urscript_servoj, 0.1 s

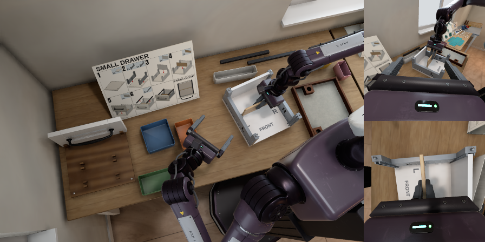R joints 95 49 -115 124 -51 -4 -104, 372 -86 121, 3 34 -94, 100 -9 0, 7. L joints -35 42 46 139 -68 31 -132, 337 182 313, 35 -90 -27, -93 -36 0, 110. Torso joints 784. Base. Camera 145 446 1261, 28 -18 -94, -52 -85 1
servoj([1.6583, 0.8529, -2.0080, 2.1613, -0.8843, -0.0744, -1.8178]) # right
rq_move(238) # right
servoj([-0.6191, 0.7263, 0.7978, 2.4266, -1.1825, 0.5457, -2.3087]) # left
rq_move(0) # left
set_torso([0.784])
set_base([0.000, 0.000, 0.0000])

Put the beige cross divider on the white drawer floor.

servoj([1.6502, 0.8514, -2.0119, 2.1549, -0.8778, -0.0806, -1.8258]) # right
rq_move(255) # right
set_base([0.000, 0.000, -0.0001])
